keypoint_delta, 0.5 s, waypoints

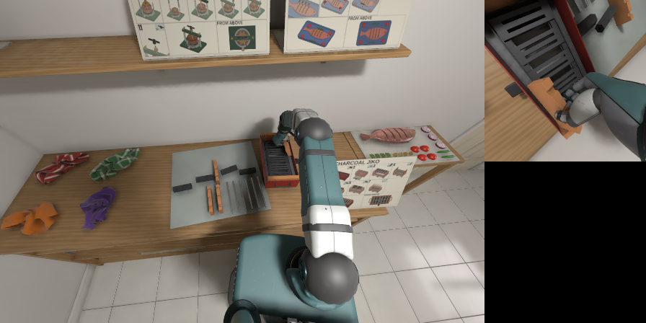R 256 805 703, 59 73 35, -76 64 -5, 14, tips 15 32 124, 21 62 125, 4 61 125. Base. Head 7 55. Camera 953, 0 82 57, 100 0 0

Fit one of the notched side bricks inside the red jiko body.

R508530502490508500512490502t500511497i500492497m500494498 B500500500
